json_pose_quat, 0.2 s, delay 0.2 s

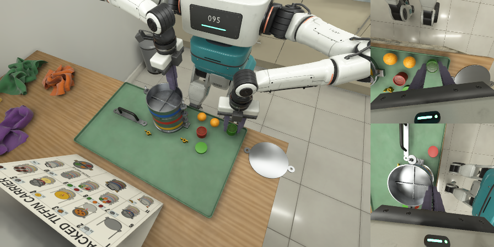R 388 -56 151, 0 0 -100, -100 1 0, 3. L 398 205 29, 0 1 -100, -29 96 1, 40. Base. Camera 782 253 679, -42 -30 -85, -47 88 -7
{"right": {"position": [0.388, -0.056, 0.151], "rotation": [0.000, 0.705, -0.709, -0.001], "gripper": 0.003}, "left": {"position": [0.398, 0.205, 0.029], "rotation": [0.002, 0.145, -0.989, -0.003], "gripper": 0.040}, "base": [0.000, 0.000, 0.000]}

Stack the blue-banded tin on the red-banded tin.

{"right": {"position": [0.388, -0.056, 0.158], "rotation": [0.000, 0.706, -0.708, -0.001], "gripper": 0.000}, "left": {"gripper": 0.036}}
